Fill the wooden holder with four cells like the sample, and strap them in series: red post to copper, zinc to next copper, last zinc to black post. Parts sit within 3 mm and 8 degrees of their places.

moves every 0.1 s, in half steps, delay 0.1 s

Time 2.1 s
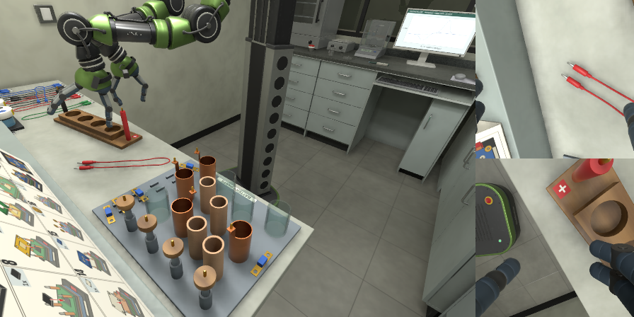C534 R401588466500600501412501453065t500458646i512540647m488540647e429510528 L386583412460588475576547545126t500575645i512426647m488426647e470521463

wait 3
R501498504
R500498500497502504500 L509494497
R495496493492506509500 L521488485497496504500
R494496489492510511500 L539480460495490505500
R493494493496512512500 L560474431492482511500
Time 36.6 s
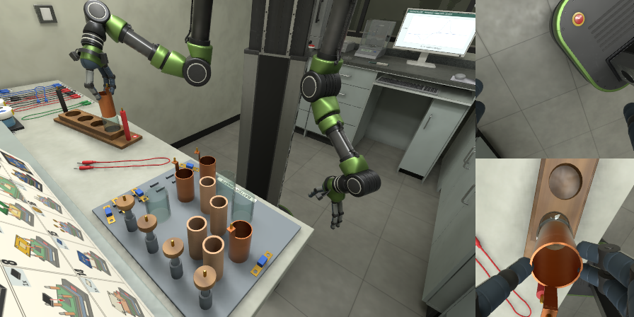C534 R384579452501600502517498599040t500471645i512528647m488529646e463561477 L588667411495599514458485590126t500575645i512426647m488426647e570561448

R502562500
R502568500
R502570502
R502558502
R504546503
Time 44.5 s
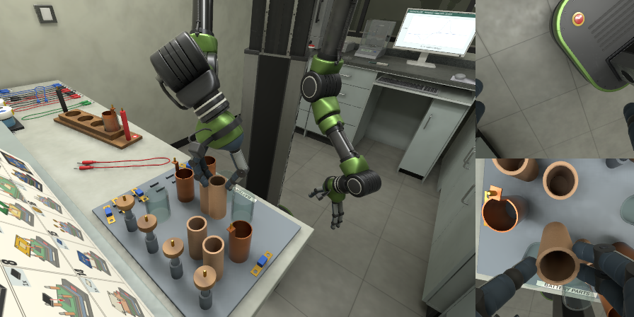C534 R490577344500600499407501537032t500476645i512525647m488526647e471550433 L588667411495599514458485590126t500575645i512426647m488426647e570561448

R415422587496536499500
R402444601496542499500
R397462607496544499500
R395474610496546499500
R395482610496546499500
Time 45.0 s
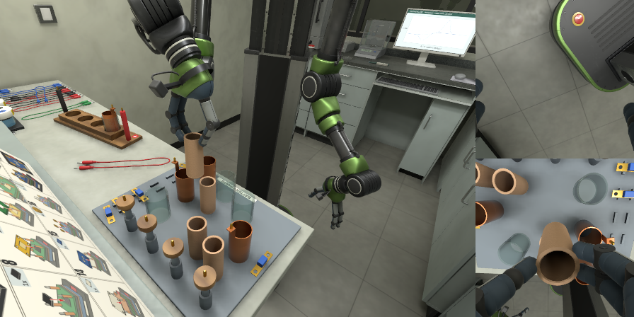C534 R475564359500600496418503557032t500476645i512525647m488526647e467555444 L588667411495599514458485590126t500575645i512426647m488426647e570561448

R393484610498548500500
R393484610498548500500
R393484610498548500500
R393486610498548502500
R393486610498546502500
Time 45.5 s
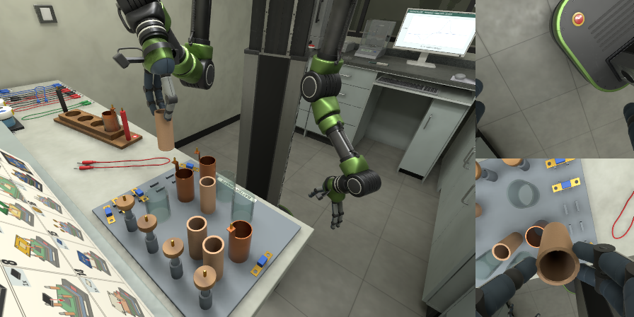C534 R452560383500600493443506582032t500476645i512525647m488526647e465560465 L588667411495599514458485590126t500575645i512426647m488426647e570561448

R395486610500546502500
R395486610500546502500
R393486608500548502500
R393486608500548502500
R393484610502548502500
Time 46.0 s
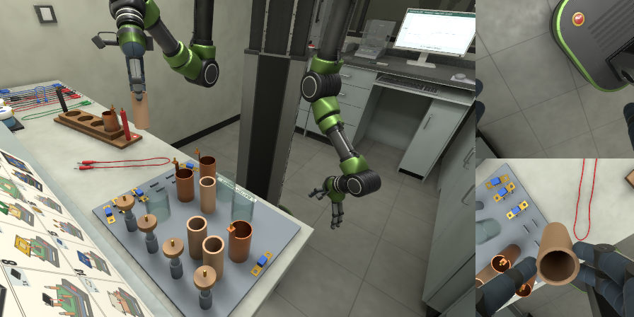C534 R433557402497600492468507595032t500476645i512525647m488526647e467561474 L588667411495599514458485590126t500575645i512426647m488426647e570561448

R393484610502548502500
R393484610502548500500
R391486610502548500500
R391486608504546499500
R391486610504546499500
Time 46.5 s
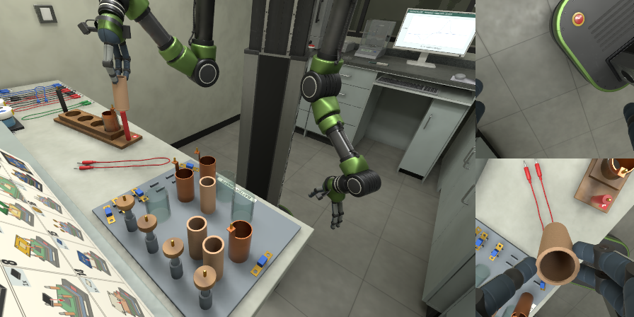C534 R412554423495600493500507600032t500476645i512525647m488526647e467561476 L588667411495599514458485590126t500575645i512426647m488426647e570561448

R391488608505546497500
R391492610505548497500
R398508601505544493500
R413530587506538491500
R437548563506526491500
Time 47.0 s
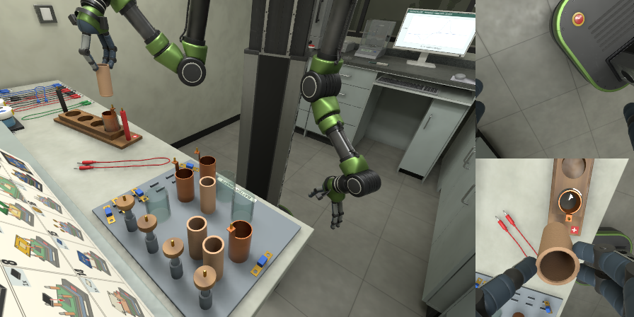C534 R391552444496600497532504595032t500476645i512525647m488526647e456560475 L588667411495599514458485590126t500575645i512426647m488426647e570561448

R464552537505516495500
R485542518
hold
R502512502
hold
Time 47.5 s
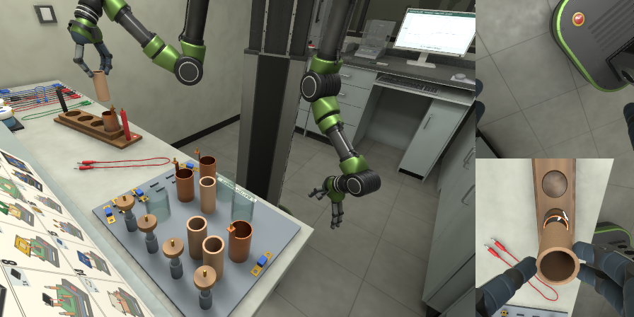C534 R383561452500600500543500590032t500476645i512525647m488526647e456560476 L588667411495599514458485590126t500575645i512426647m488426647e570561448

hold
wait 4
R504498501
hold
hold
hold
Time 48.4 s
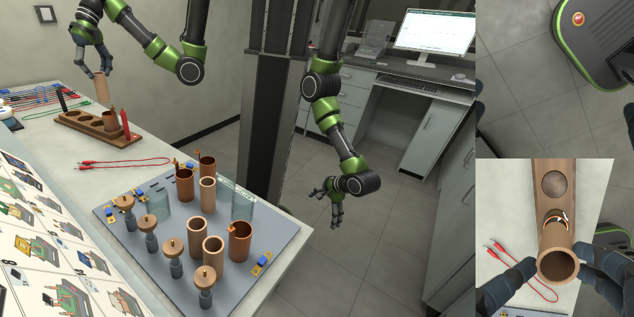C534 R383562452500600500543500590032t500476645i512525647m488526647e457560476 L588667411495599514458485590126t500575645i512426647m488426647e570561448

R502510500502500498500
R502522498503500496500
R502534498
R502544498
R502562500
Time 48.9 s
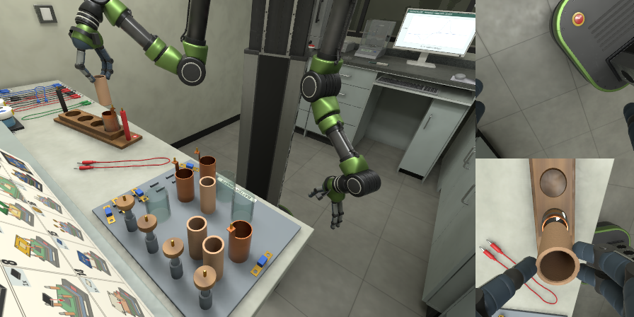C534 R383565452502600501543498590032t500476645i512525647m488526647e458560476 L588667411495599514458485590126t500575645i512426647m488426647e570561448

R502580500t500512497m500488497
R504594503
R504598503
R504594503
R502584502
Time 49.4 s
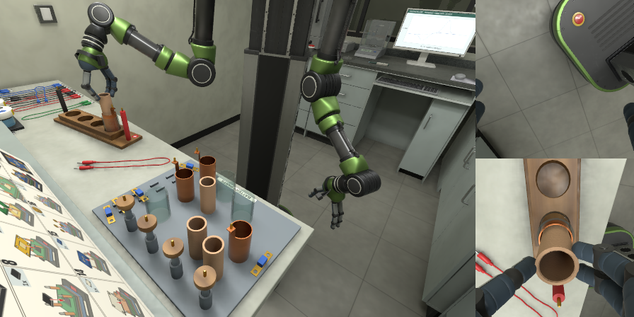C534 R383584452502600501543498590032t500476646i512524647m488525647e468561478 L588667411495599514458485590126t500575645i512426647m488426647e570561448

R502566500
R502548500
R502528500
hold
hold
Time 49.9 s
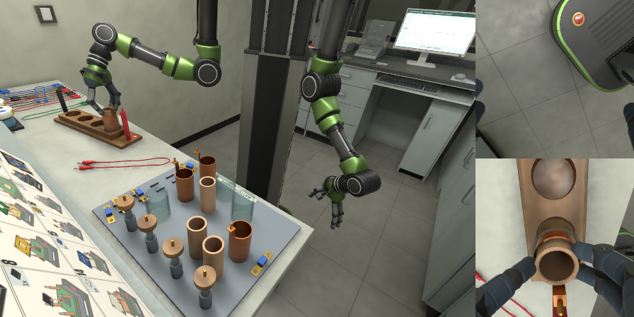C534 R383593451502600501543498590032t500476646i512524647m488525646e472561478 L588667411495599514458485590126t500575645i512426647m488426647e570561448

hold
Rt500510498i500492498m500492498
R500502502t500503499i500497499m500497499
Rt500499500i500501500m500501500
Rt500498500i500502500m500502500
Rt500497500i500504500m500504500
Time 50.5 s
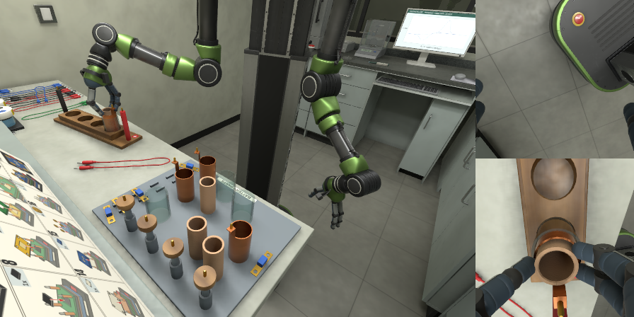C534 R383594451502600501543498590035t500474646i512525647m488526647e472561478 L588667411495599514458485590126t500575645i512426647m488426647e570561448

Rt500496500i500505500m500505500
Rt500493499i500509500m500508500
Ri500509500m500505500
Ri500508501m500502500
Rt500499500i500502500
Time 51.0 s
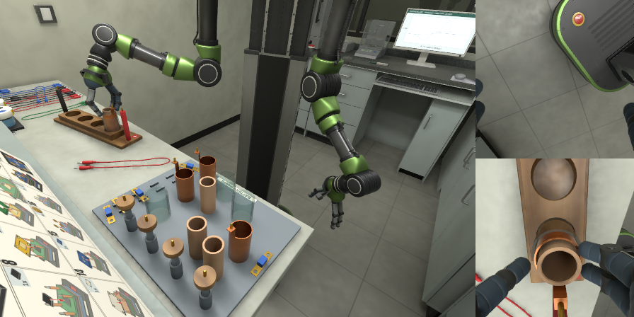C534 R383594451502600501543498590049t500467645i512533646m488533646e472561478 L588667411495599514458485590126t500575645i512426647m488426647e570561448

R502490500i500499500
R502474500
R505450497i500499500
R508422489500498500500t500505500i500497500m500496500
R519404471500494500500t500501500i500499500m500499500
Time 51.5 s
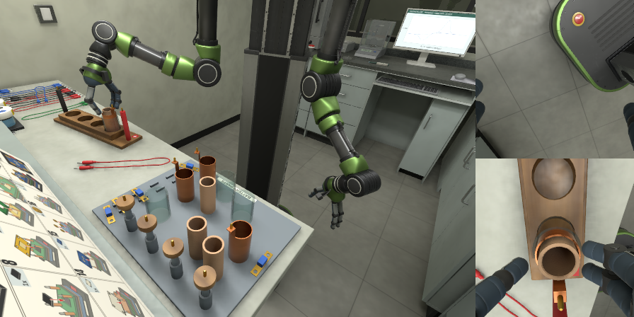C534 R384589451502600501543498590050t500466645i512533646m488533646e471561478 L588667411495599514458485590126t500575645i512426647m488426647e570561448

R536406443500490500500t500506499i500495499m500495499
R552424415500486498500t500499500i500499500m500501500
R566450393500482498500m500501500
R574474380498480500500
R579492375498480500500
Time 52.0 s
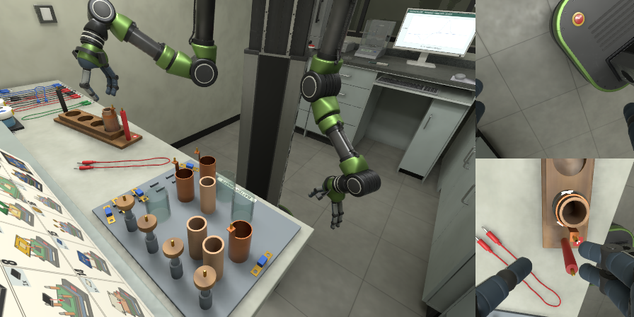C534 R390575440501600502537498593044t500469645i512531646m488530646e467561477 L588667411495599514458485590126t500575645i512426647m488426647e570561448

R580504373498480500500
R580508371498478500500
R580512371498478500500
R580512371496478499500
R580512371496478499500
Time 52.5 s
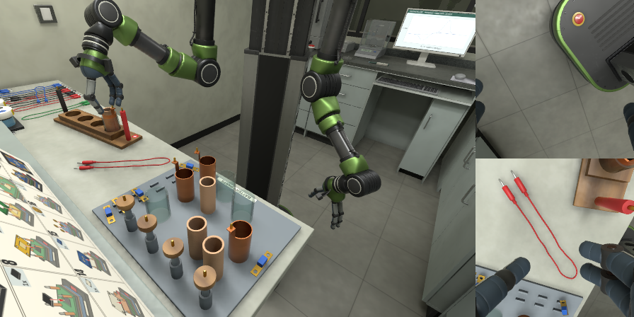C534 R406575414501600502523498597046t500468645i512531646m488531646e468561476 L588667411495599514458485590126t500575645i512426647m488426647e570561448

R580512371498478500500
R580510371498478500500
R580510371498480500500
R578510371498480500500
R578510371496480499500
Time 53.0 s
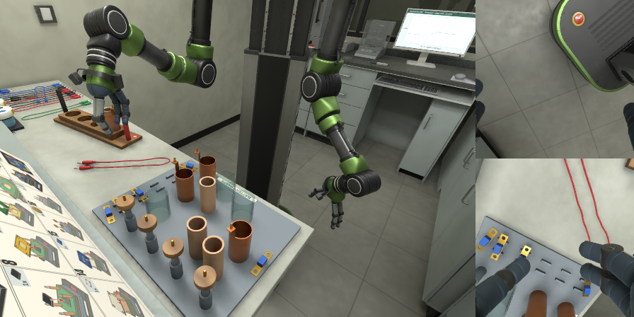C534 R421577388501600502508498600046t500468645i512531646m488531646e464561469 L588667411495599514458485590126t500575645i512426647m488426647e570561448

R578510373496478499500
R580510373496478499500
R580510373498478500500
R580510371498478500500
R580510371498480500500
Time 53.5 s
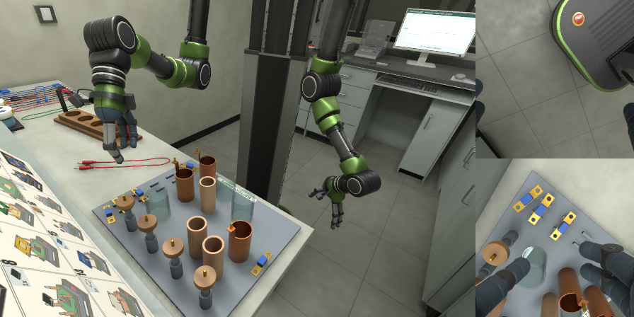C534 R438580360500600501492499600046t500468645i512531646m488531646e462557450 L588667411495599514458485590126t500575645i512426647m488426647e570561448

R580510371498480500500
R577512377498480500500
R569518388498480502500
R556524408498484500500
R538532439498490500500
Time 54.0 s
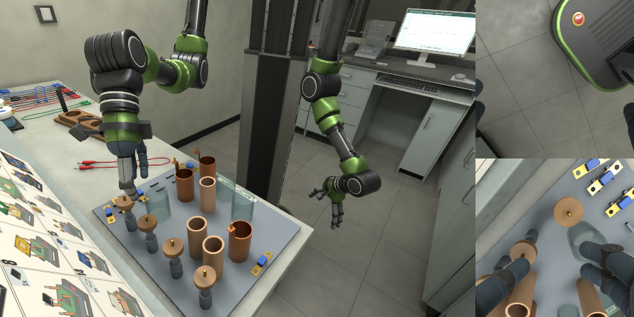C534 R452582337500600501479499598046t500468645i512531646m488531646e463550435 L588667411495599514458485590126t500575645i512426647m488426647e570561448

R520532467498494500500
R508524487
hold
hold
R500500502498500500500
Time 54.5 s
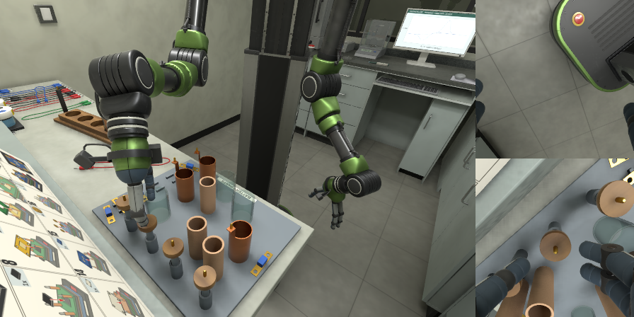C534 R457588328500600501475499597046t500468645i512531646m488531646e464547429 L588667411495599514458485590126t500575645i512426647m488426647e570561448

hold
hold
R500508502
R497520504
R497536504
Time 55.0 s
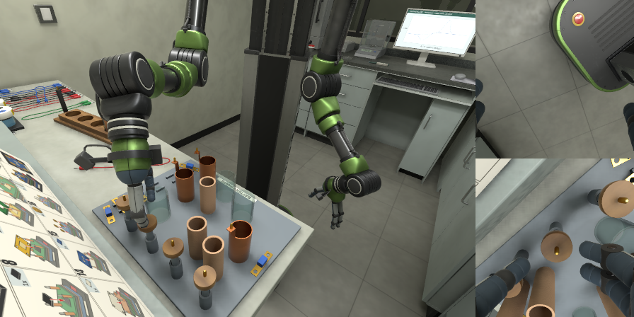C534 R457589328500600500475500597046t500468645i512531646m488531646e464547430 L588667411495599514458485590126t500575645i512426647m488426647e570561448

R497546504t500502500i500498500m500498500
R500546502t500504500i500495500m500496500
R500538502t500505500
R500524502t500504500i500495500m500496500
Rt500504500i500495500m500496500
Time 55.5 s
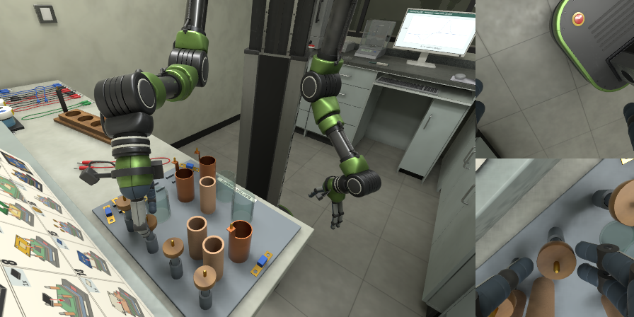C534 R456597328500600500475500597038t500472645i512526646m488527646e464548431 L588667411495599514458485590126t500575645i512426647m488426647e570561448

Rt500504500i500495500m500496500
Rt500504500i500495500m500496500
Rt500499500i500501500m500496500
Rt500501500i500499500m500499500
Rt500507498i500495499m500496499
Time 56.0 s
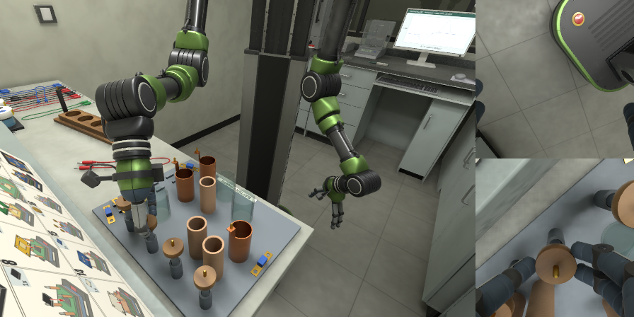C534 R456598328500600500475500597033t500474645i512524647m488524647e464548431 L588667411495599514458485590126t500575645i512426647m488426647e570561448

R500500502t500512496i500491497m500493498
Rt500510497i500493498m500494498
Ri500492498m500493498
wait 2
R500482502t500509498
R500460502m500492498
R500422502i500491498
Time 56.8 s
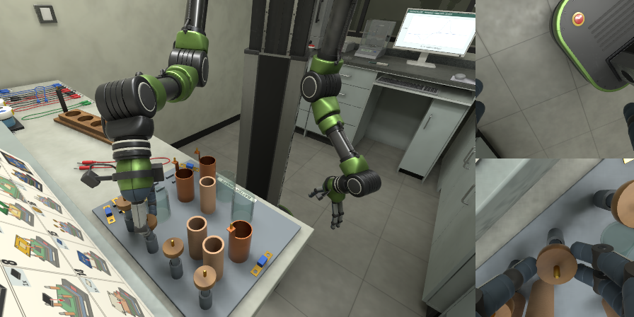C534 R456596328500600500475500597030t500476645i512523646m488524646e464548431 L588667411495599514458485590126t500575645i512426647m488426647e570561448

R497394506t500510497
R489378520500502500500t500511497m500491498
R477382539500506500500t500512496i500490497
R460404570500510500500m500490497
R444432596500514500500
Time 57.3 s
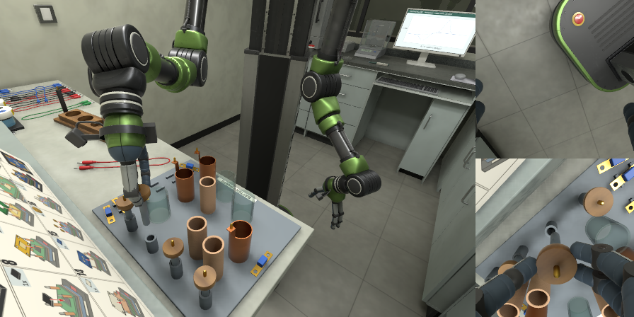C534 R454575333500600499477501597030t500477645i512523647m488524646e463548431 L588667411495599514458485590126t500575645i512426647m488426647e570561448

R430458618502516500500i500489497
R426474628502518498500
R424482631502518498500
R424488631502518498500
R424488631502518500500
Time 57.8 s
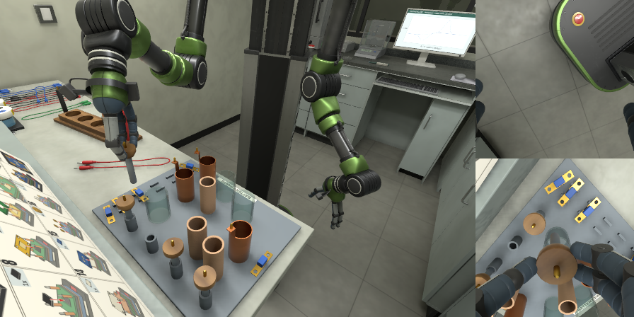C534 R439569356501600500488501599030t500477645i512523647m488524646e460555446 L588667411495599514458485590126t500575645i512426647m488426647e570561448

R424490631502518500500
R424488631502518500500
R424488631502518500500
R424488631502518500500
R424488631502518500500
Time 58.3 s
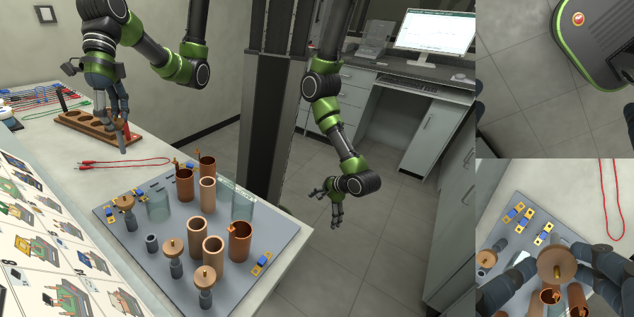C534 R424567382501600500501500600030t500477645i512523647m488524646e461559461 L588667411495599514458485590126t500575645i512426647m488426647e570561448

R424488631502520500500
R424488629502518500500
R426488630502518500500
R424488629502518500500
R426490632502518500500
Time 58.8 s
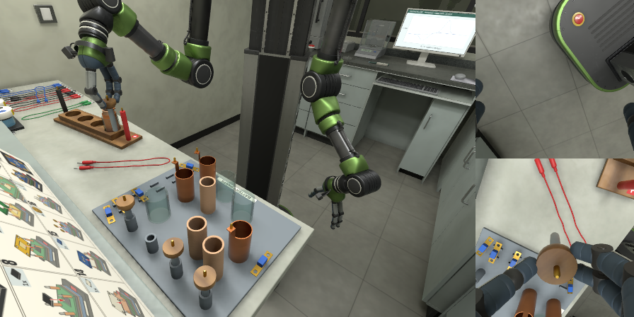C534 R409565408501600500513500599030t500477645i512523647m488524646e462561471 L588667411495599514458485590126t500575645i512426647m488426647e570561448

R424488631502518500500
R424488629502518500500
R424488629502518500500
R426488630502518500500
R426490628502518500500
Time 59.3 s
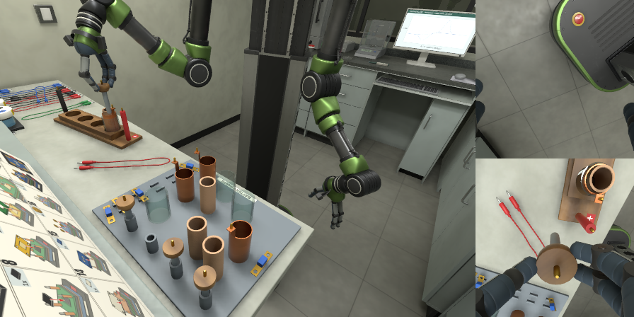C534 R396563430501600500524499597030t500477645i512523647m488524646e461561474 L588667411495599514458485590126t500575645i512426647m488426647e570561448

R432504619502518500500
R443518602500514500500
R460532570500510500500
R477536543
R491528519
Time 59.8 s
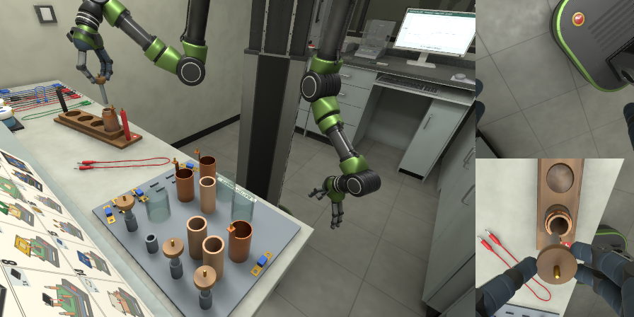C534 R383566451502600500534499594030t500477645i512523647m488524646e458560477 L588667411495599514458485590126t500575645i512426647m488426647e570561448

hold
hold
hold
hold
R502516502502500500500
R502532500504500503500
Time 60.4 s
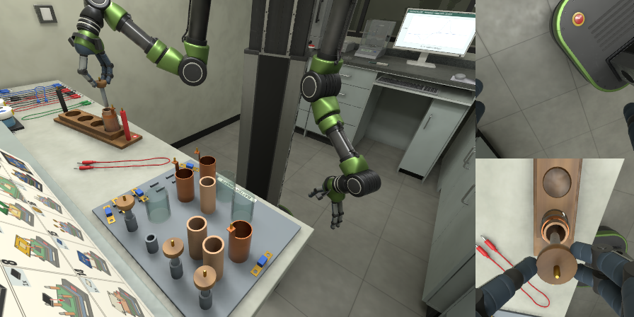C534 R383568452502600500534499594030t500477645i512523647m488524646e459561477 L588667411495599514458485590126t500575645i512426647m488426647e570561448

R502544500
R502546500
R502556502
R502568502
R502574502
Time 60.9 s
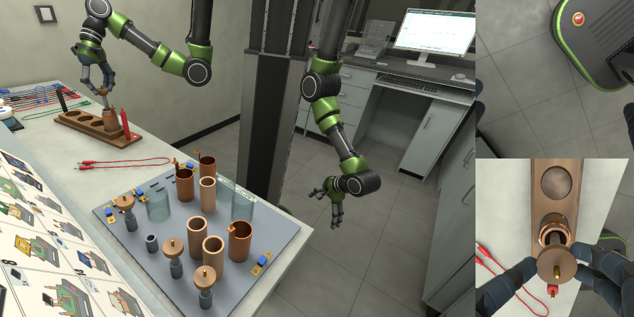C534 R383578452501600502534498594030t500477645i512523647m488524646e465561478 L588667411495599514458485590126t500575645i512426647m488426647e570561448

R502570500
R502554500
R502540500
R502524502500502500500
hold
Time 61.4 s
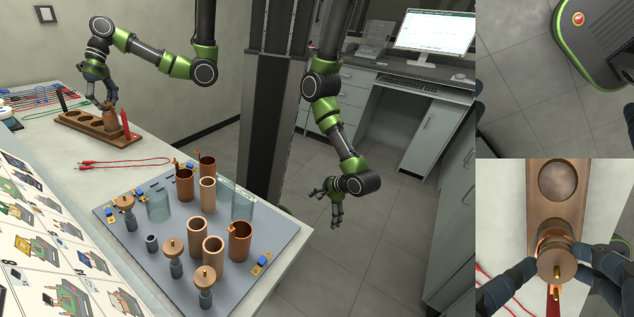C534 R383590452501600502534498594030t500477645i512523647m488524646e470561478 L588667411495599514458485590126t500575645i512426647m488426647e570561448

hold
R502500500500500500500
R502498500
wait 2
R502500502t500508498i500492498m500492498
Rt500503499i500497499m500497499
Rt500499500i500501500m500501500
Rt500498500i500502500m500502500
Rt500497500i500503500m500503500
Rt500496500i500504500m500504500
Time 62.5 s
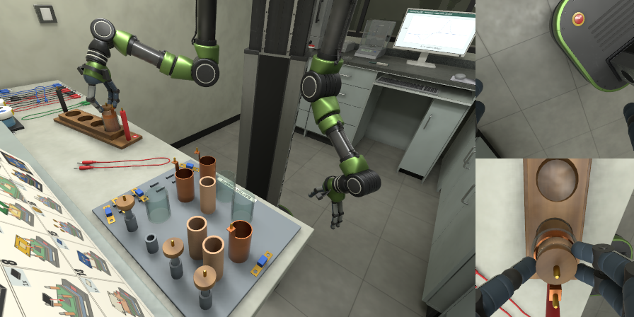C534 R383591452501600502535498594034t500474645i512524647m488525646e470561478 L588667411495599514458485590126t500575645i512426647m488426647e570561448

R500500500t500494500i500507500m500506500
Ri500505500m500504500
hold
R502496502
R502482502
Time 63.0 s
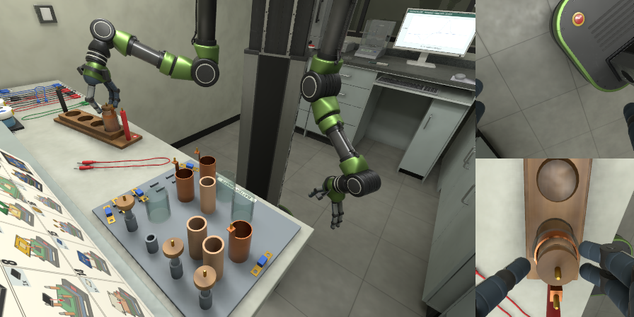C534 R383591452501600502535498594046t500468645i512531647m488531646e470561478 L588667411495599514458485590126t500575645i512426647m488426647e570561448

R504462499t500496501i500505500m500505500
R515442482500496500500t500490501i500510500m500510500
R531434459500494500500t500491500
R552448430500488500500
R570468404498486500500
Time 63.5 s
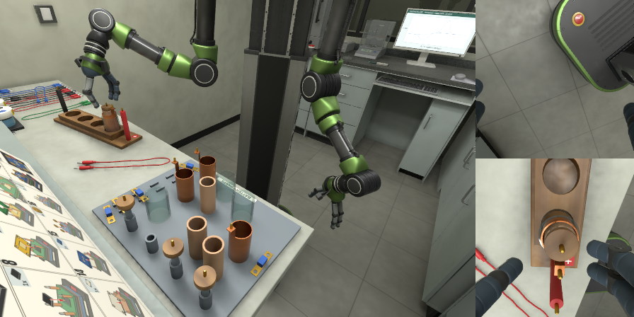C534 R387581447501600502532498595063t500459645i512540647m488539647e469561478 L588667411495599514458485590126t500575645i512426647m488426647e570561448

R581488388498482500500t500499500
R589500381498482500500
R589506379498482500500
R589508379498482500500
R589510379498480500500
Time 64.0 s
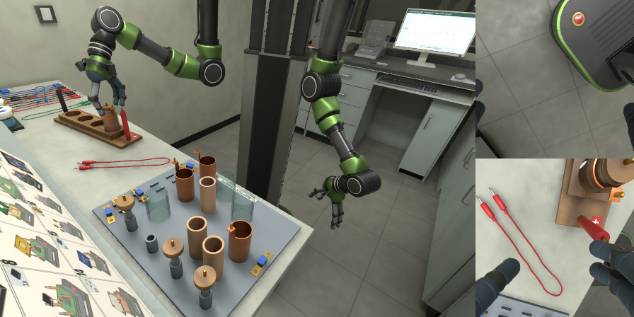C534 R403581423500600502521498598065t500458645i512540647m488540646e473561480 L588667411495599514458485590126t500575645i512426647m488426647e570561448

R589510379498480500500
R589510379496482499500
R589508379496482499500
R589508379496482499500
R589508379498480500500
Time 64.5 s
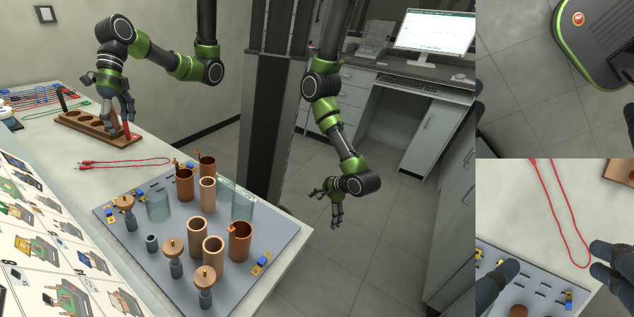C534 R419583402500600502509498600065t500458645i512540647m488540646e471561479 L588667411495599514458485590126t500575645i512426647m488426647e570561448

R589508379498480500500
R589508379498482498500
R589508379498482498500
R589508379498482500500
R589510379496482499500
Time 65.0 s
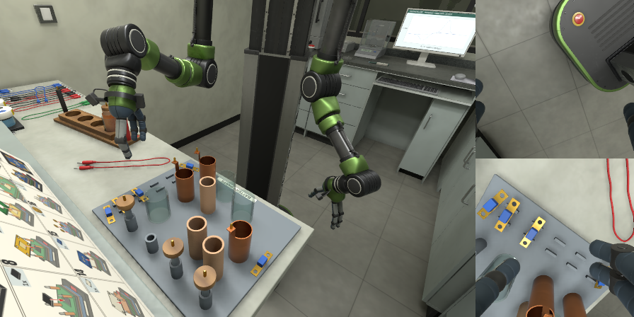C534 R438585374500600502495498600065t500458645i512540647m488540646e466560466 L588667411495599514458485590126t500575645i512426647m488426647e570561448

R586516382496482499500
R578530395496484499500
R563546415498486500500
R542552444
R523550469498494500500
